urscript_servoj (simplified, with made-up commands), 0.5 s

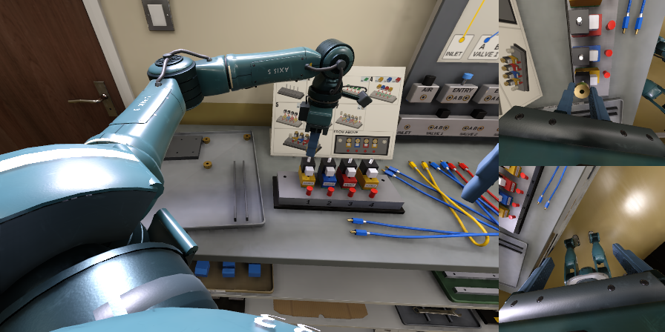R joints 126 25 -89 103 -55 98 -99, 349 -51 1206, 0 0 -100, 0 -100 0, 110. L joints 97 47 -89 87 -86 96 157, 513 267 1044, 0 0 -100, -89 -45 0, 27. Torso joints 417. Base. Head 46 40. Camera 89 61 1355, 54 55 -64, 72 -70 0
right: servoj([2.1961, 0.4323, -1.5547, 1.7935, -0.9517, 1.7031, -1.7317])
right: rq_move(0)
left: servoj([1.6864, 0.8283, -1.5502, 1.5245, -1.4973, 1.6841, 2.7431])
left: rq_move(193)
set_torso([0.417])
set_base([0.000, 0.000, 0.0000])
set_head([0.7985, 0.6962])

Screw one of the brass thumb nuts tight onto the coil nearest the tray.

right: servoj([2.1958, 0.4331, -1.5548, 1.7941, -0.9518, 1.7029, -1.7318])
left: servoj([1.6520, 0.8352, -1.5605, 1.5407, -1.5185, 1.6468, 2.7478])
left: rq_move(255)
set_base([0.000, 0.000, -0.0001])
set_head([0.7965, 0.6962])
